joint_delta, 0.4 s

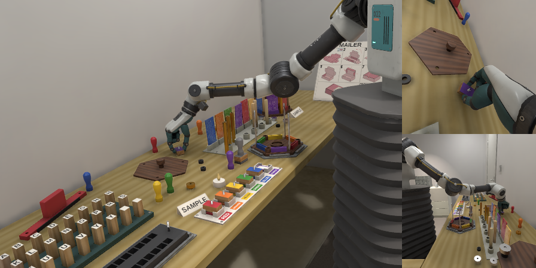R joints 35 32 53 44 -58 -31, 564 -496 19, 0 0 -100, 99 12 0, 10, tips 15 29 124, 16 66 125, 7 43 68, -10 40 60, -21 40 54. Torso joints 385. Base. Camera 689 934 546, -14 -94 -32, -98 18 -10

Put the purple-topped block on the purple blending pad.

R472515581496461543490t502519494i503481494m500500497r500501497l500501498 B500500500
